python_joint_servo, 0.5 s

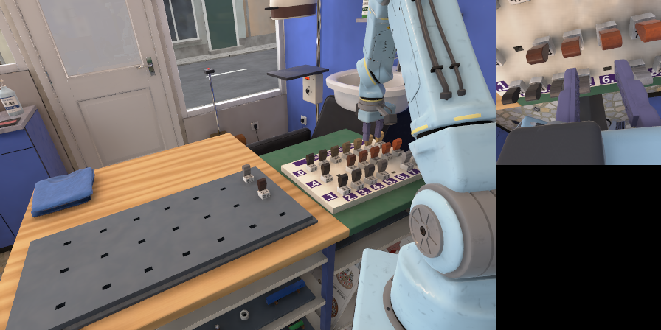R joints 64 37 -13 102 -1 49 -54, 213 -494 120, 0 0 -100, -67 -74 0, 34. Torso joints 572. Base. Camera 178 362 495, 41 -78 -48, -91 -41 -10
arm.servo_j([1.118, 0.644, -0.219, 1.777, -0.025, 0.859, -0.936])
arm.gripper.move(0.034)
torso.move(0.572)
base.move(0.000, 0.000, 0.000)

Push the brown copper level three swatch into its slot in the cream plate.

arm.servo_j([0.841, 0.555, -0.221, 1.953, 0.010, 0.757, -0.675])
